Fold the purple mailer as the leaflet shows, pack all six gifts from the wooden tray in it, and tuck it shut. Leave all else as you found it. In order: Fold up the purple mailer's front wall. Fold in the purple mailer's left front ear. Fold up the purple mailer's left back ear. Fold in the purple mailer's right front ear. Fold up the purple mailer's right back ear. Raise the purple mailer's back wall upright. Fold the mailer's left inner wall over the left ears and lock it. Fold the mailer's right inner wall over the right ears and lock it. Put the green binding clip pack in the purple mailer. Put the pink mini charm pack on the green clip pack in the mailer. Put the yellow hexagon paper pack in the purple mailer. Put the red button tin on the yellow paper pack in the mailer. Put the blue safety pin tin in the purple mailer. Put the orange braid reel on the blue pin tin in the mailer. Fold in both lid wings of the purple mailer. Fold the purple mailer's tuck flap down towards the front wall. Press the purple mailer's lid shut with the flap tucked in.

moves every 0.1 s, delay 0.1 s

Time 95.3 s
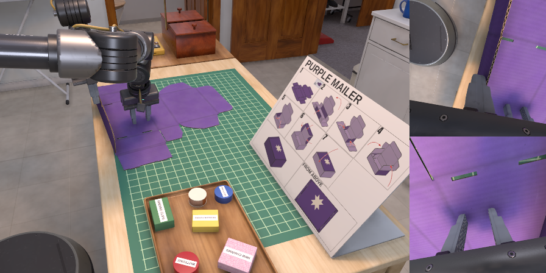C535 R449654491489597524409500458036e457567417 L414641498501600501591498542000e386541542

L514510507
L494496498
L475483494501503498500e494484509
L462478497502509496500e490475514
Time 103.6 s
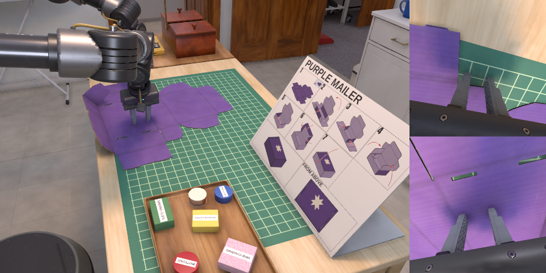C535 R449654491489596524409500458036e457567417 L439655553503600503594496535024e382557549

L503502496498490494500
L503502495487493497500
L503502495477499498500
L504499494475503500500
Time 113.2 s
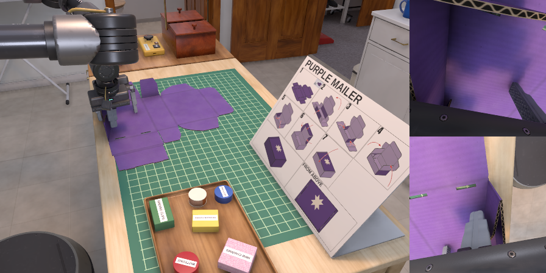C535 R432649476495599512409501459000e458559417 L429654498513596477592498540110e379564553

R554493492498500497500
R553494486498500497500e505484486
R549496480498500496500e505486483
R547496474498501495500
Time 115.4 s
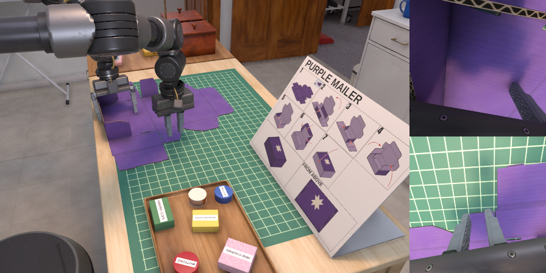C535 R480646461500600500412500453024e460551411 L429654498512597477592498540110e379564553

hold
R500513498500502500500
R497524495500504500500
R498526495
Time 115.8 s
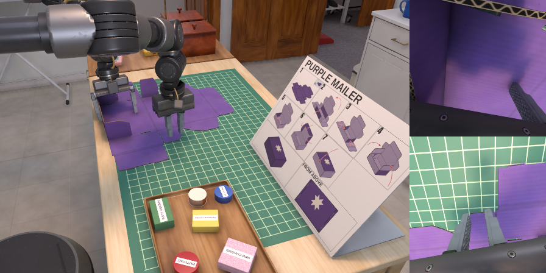C535 R480647461500600500411500454024e460552410 L429654498512597477592498540110e379564553

R501520499
R502512501
R501508503
R502504505
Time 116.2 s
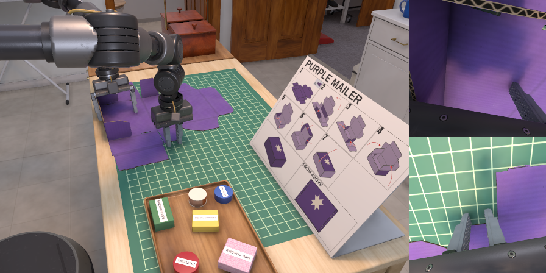C535 R479655459500600500410500456024e460557410 L429654498512597477592498540110e379564553

R501503507
R500503508
R500503506501500499500
R500502505504500493500
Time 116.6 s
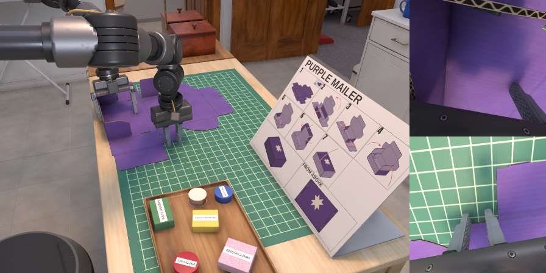C535 R479655460500600499410500456024e460558411 L429654498512597477592498540110e379564553

R500500506506501487500e504495481
R499501506506506490500e503497485
R499502507506510498500
R498503507512507508500
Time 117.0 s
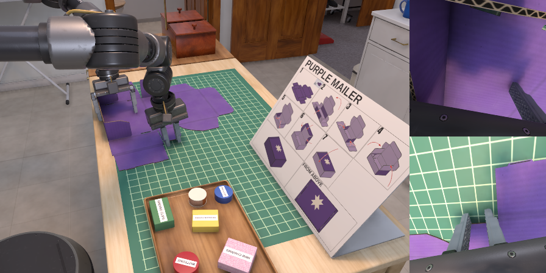C535 R479654461514599505410515460024e461556406 L429654498512597477592498540110e379564553

R499502508518501515500
R499499508517496518500
R499494510511495516500
R497483515505496510500
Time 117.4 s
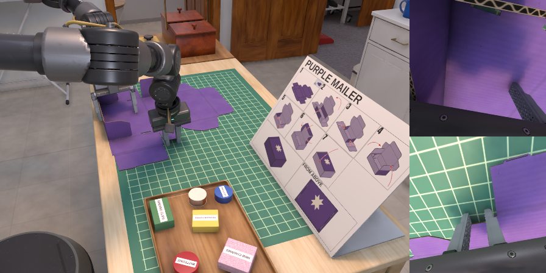C535 R478654461499598521406506466024e462559395 L429654498512597478591498541109e379564553

R494475520
R491476527499499501500
R488483532498500500500
R488491536497500499500
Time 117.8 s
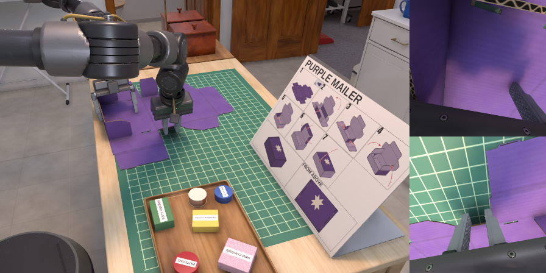C535 R476645466491597524407500463024e462555397 L429654498513597478591498541110e379564553

R489496536496500499500e494493539
R489503537e492498540
R489511535
R491521529499500500500
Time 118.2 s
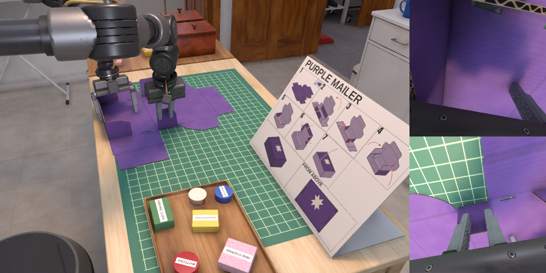C535 R471642481492598520407500462024e460553412 L429654498513597477591498541110e379564553

R494526524
R496526518498500499500
R497521513497500499500
R499513507
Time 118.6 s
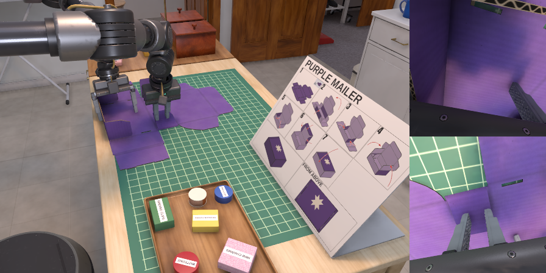C535 R467651490492598518407500463024e455559424 L429654498513597477591498541110e379564553

R501504502499498499500
R502490499501489498500
R503474496501478497500
R504464493501469495500
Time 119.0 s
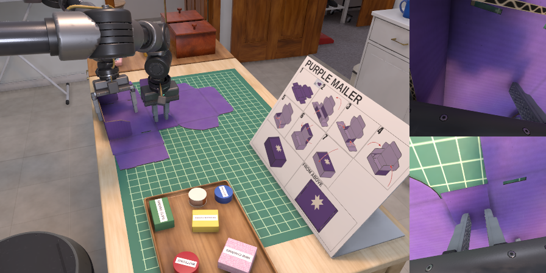C535 R466652491494599516410501457024e454559426 L429654498513597477591498541110e379564553

R504466491500464494503e502462494
R504473491498461494500
R505479491497461494504
R506485491496462494500
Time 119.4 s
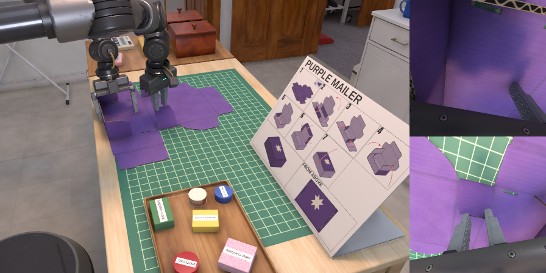C535 R467638488495599514440508420025e456545424 L429654498513597477591498541110e379564553

R507490491496462495500
R510496492495461496500
R513500492495461496504
R515506493495461497500e496498509
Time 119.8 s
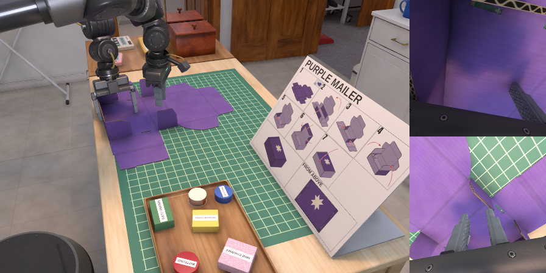C535 R468632484497600506490506401028e454536426 L429654498513597477591498541110e379564553

R514508494496464498500e499507506
R510508496497477499500e500509504
R506505499499490499500
hold
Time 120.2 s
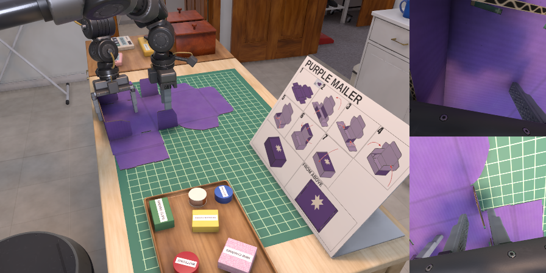C535 R473634481500600500536500407032e453537429 L429654498513597477591498541110e379564553

hold
R503514501
R503526500499500501497
R503530500
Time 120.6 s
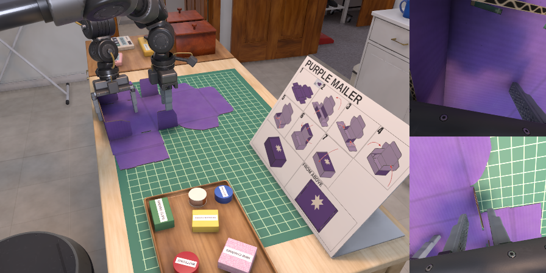C535 R473635481500600500538500407032e453539429 L429654498513597477591498541110e379564553

R503524501
R503514501
hold
hold
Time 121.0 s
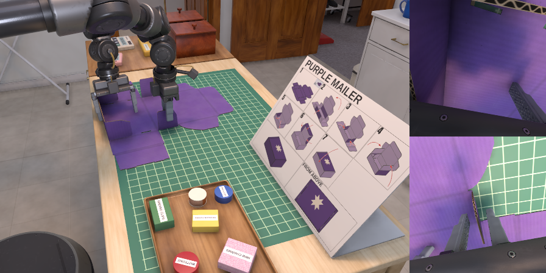C535 R473644481500600499538500407029e452545431 L429654498513597477591498541110e379564553

R502502501500500500471
hold
hold
hold
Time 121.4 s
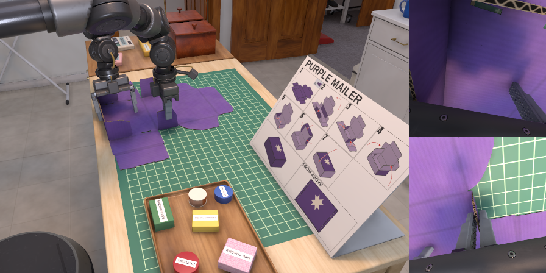C535 R473644481500600500538500407004e452545431 L429654498513597477591498541110e379564553

hold
hold
R497499499501500497500
R490496498502500493500
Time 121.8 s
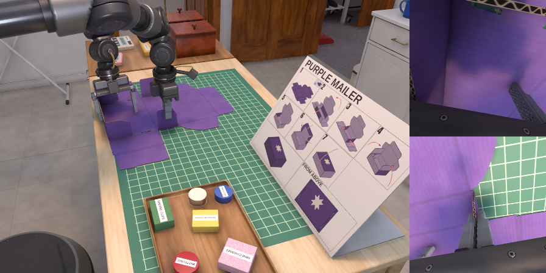C535 R473644481500600500538500407002e452545431 L429654498513597477591498541109e379564553

R483494495503500490500
R477494493504499491500
R472497492504499492500
R470501492504498492500
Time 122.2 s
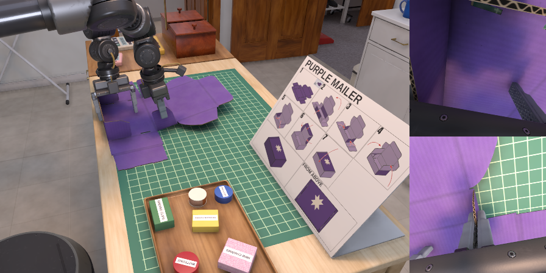C535 R469642479517598505536499407003e455541424 L429654498512597477592498540109e379564553

R469507492503497492500e500500500
R470513492503497493500e499504504
R473519493503497493500
R475523494503497493500e499524509
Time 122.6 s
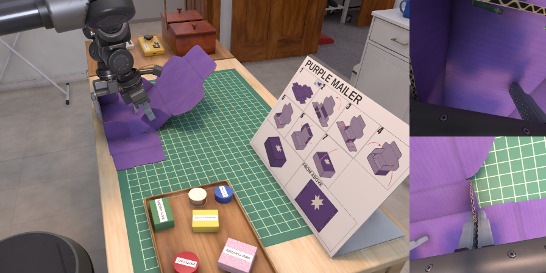C535 R460642476534593512536499407003e456540423 L429654498512597477592498540110e379564553

R479526495502497496500e501530506
R484526497500497500500e501527503
R490521499e501517500
Re502509498
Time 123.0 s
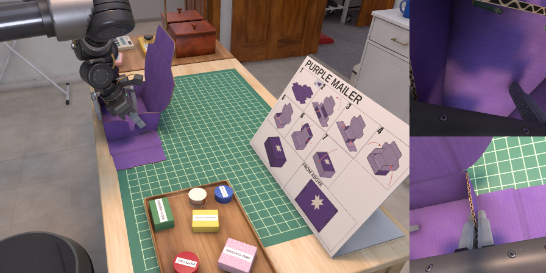C535 R453648473545587518536500407003e455548426 L429654498512597477592498540110e380564553

hold
R499510502499499504500
hold
hold
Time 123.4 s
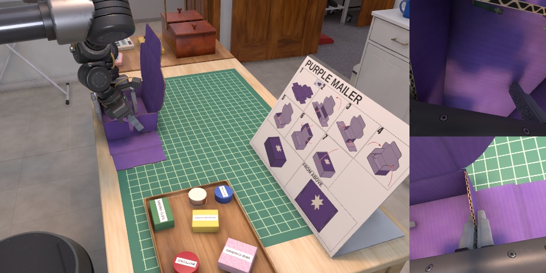C535 R452649473545588518537500407002e455549427 L429654498512597477592498540110e380564553

R499510503499499504506
R501514503499500504500
R503519503499502504500
R504522503499502504506
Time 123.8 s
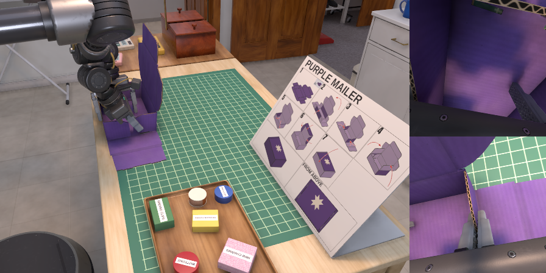C535 R452651472544588517536500407003e454550427 L429654498512597477592498540110e380564553

R504521502 L500512501499499503496
R503518502 L499505501
L495496500499500502500
L486483499499503503500
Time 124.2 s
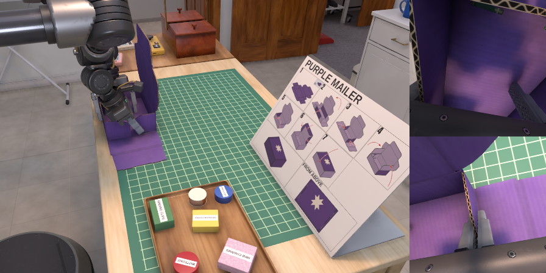C535 R452652473542589515534500406003e455551427 L428654498512597477592498540106e380564553

L481469500499506502497
L479461505500509500500e490468518
R501512500 L481458511501511499497
L485461518502514499500
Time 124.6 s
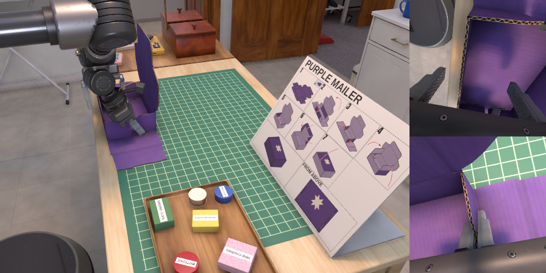C535 R453653473542590515534500406003e455552426 L420641499510597476595498531100e377557558

L488467524503516498497
L492478530504517498500
L496488534504518498497
L498497536504519498500
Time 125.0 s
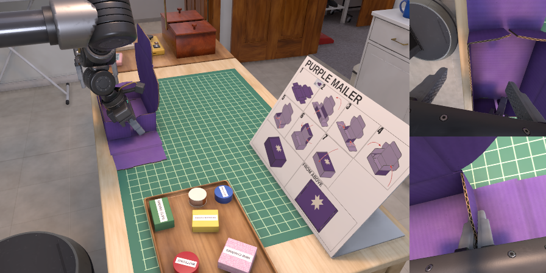C535 R453653473542590515534500406003e455552426 L415629508508597479599494509094e371545565

L500500537504519498497
L500502537504519498500
L500502538504519498497e489489508
L500502538504519498500
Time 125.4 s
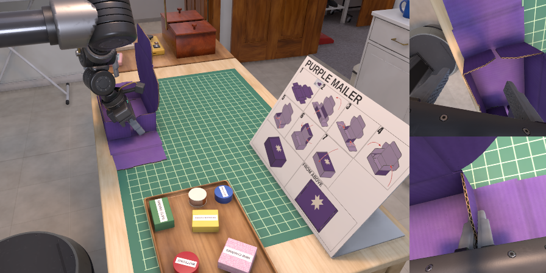C535 R453653473542590515534500406003e455552426 L414629523506598482598491482088e365541570

L500502537504519498497
L501502537504519498500
L501503536504519499497
L501505533504519499500
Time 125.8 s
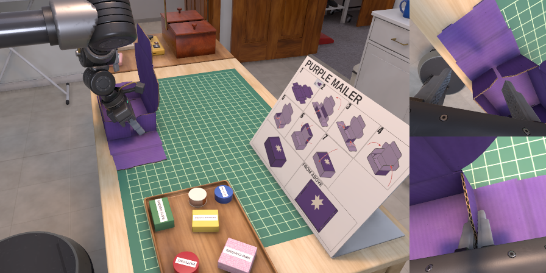C535 R453653473542590515534500406003e455552426 L413629538505599486589489456082e360538574

L500508530504519499497
L500510527504519499500
L501511524504519499497
L502514521504520500500
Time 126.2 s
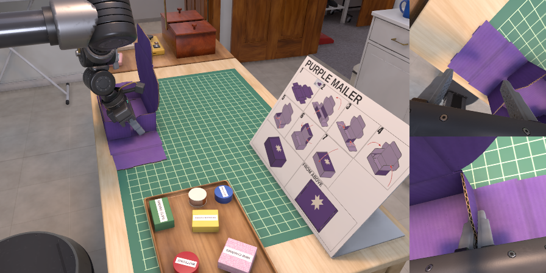C535 R453653473542590515534500406003e455552426 L413632550503599491574491433076e358537575

L502515519504520500497
L502517517504519500500
L502518516503519500497
L502518515503519500500
